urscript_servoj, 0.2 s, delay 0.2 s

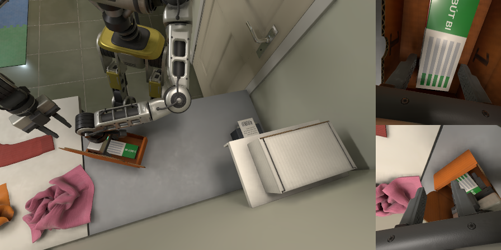R joints 65 42 -74 107 72 -74 1, 451 -96 151, 17 31 -94, -87 48 0, 41. L joints 56 15 -78 82 50 -90 -26, 454 49 34, 9 9 -99, 100 -1 9, 68. Torso joints 451. Base. Camera 563 315 757, -36 4 -93, -19 98 11
servoj([1.1291, 0.7271, -1.2834, 1.8740, 1.2498, -1.2919, 0.0233]) # right
rq_move(161) # right
servoj([0.9738, 0.2667, -1.3565, 1.4346, 0.8805, -1.5659, -0.4585]) # left
rq_move(98) # left
set_torso([0.451])
set_base([0.000, 0.000, 0.0000])

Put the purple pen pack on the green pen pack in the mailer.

servoj([1.1308, 0.7264, -1.2829, 1.8741, 1.2509, -1.2939, 0.0241]) # right
servoj([1.0168, 0.4377, -1.3484, 1.8064, 0.7701, -1.6475, -0.2857]) # left
set_base([0.000, 0.000, 0.0003])
